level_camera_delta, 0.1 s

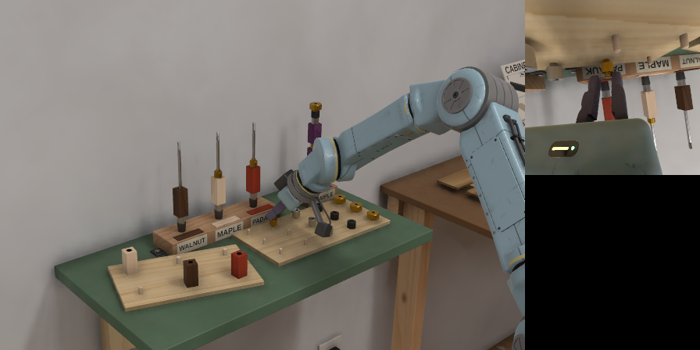R 29 678 1415, -57 75 34, -51 1 -86, 18. Base. Camera 1598, 0 39 92, 100 -1 0

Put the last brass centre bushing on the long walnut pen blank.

R500501501500500500500 B500500500
